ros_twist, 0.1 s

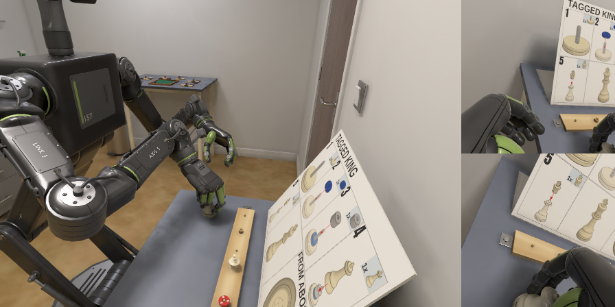R 460 -87 29, 1 1 -100, 94 -35 1, 22, tips 9 27 124, 24 63 125, 5 65 125, -10 42 56, -22 42 51. L 446 59 97, 7 -78 -62, -100 -9 0, 42, tips 15 -19 124, 21 -75 125, 4 -75 125, -12 -76 122, -28 -78 109. Base. Camera 627 -681 481, -17 89 -43, 98 20 2

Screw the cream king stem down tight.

right_twist: {linear: {x: -0.007, y: 0.001, z: -0.002}, angular: {x: 0.02, y: -0.01, z: -0.43}}
right_gripper: {position: 0.007}
right_thumb: {thumb_x: 0.000, thumb_y: 0.000, thumb_z: 0.000}
right_index: {index_x: 0.000, index_y: 0.000, index_z: 0.000}
right_middle: {middle_x: 0.000, middle_y: 0.000, middle_z: 0.000}
right_ring: {ring_x: 0.000, ring_y: 0.000, ring_z: 0.000}
right_little: {little_x: 0.000, little_y: 0.000, little_z: 0.000}
left_twist: {linear: {x: 0.002, y: 0.003, z: -0.001}, angular: {x: 0.00, y: 0.00, z: 0.00}}
left_gripper: {position: 0.042}
left_thumb: {thumb_x: 0.000, thumb_y: 0.000, thumb_z: 0.000}
left_index: {index_x: 0.000, index_y: 0.000, index_z: 0.000}
left_middle: {middle_x: 0.000, middle_y: 0.000, middle_z: 0.000}
left_ring: {ring_x: 0.000, ring_y: 0.000, ring_z: 0.000}
left_little: {little_x: 0.000, little_y: 0.000, little_z: 0.000}
cmd_vel: {linear: {x: 0.000, y: 0.000}, angular: {z: 0.00}}
